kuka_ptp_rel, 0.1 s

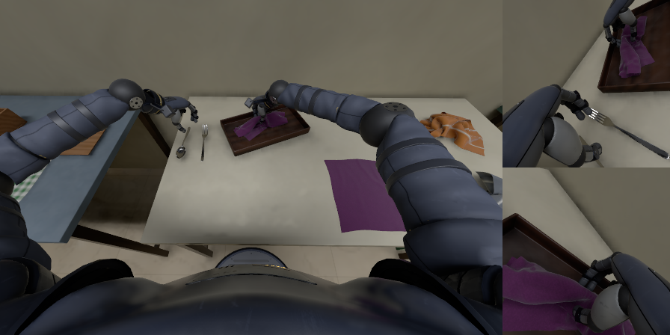R joints 80 15 -97 58 66 -41 33, 718 -36 884, 4 1 -100, 92 39 4, 29, tips 15 25 124, 24 69 125, 6 69 125, -10 40 66, -22 39 60. L joints 68 58 -70 101 69 -52 15, 593 234 964, 8 -4 -100, -87 49 -9, 44, tips 15 -18 124, 23 -76 125, 6 -76 125, -10 -40 66, -22 -39 59. Torso joints 704. Base. Head 0 57. Camera 120 0 1402, 54 0 -84, 0 -100 0

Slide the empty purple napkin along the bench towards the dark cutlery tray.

R: PTP_REL {A1 0.97, A2 0.27, A3 -0.39, A4 0.55, A5 0.81, A6 -0.39, A7 0.03}
R: GRIP(29.9)
L: PTP_REL {A1 -0.11, A2 -0.02, A3 -0.04, A4 -0.05, A5 -0.08, A6 0.13, A7 -0.01}
L: GRIP(43.3)
SET_torso({t1 1.1})
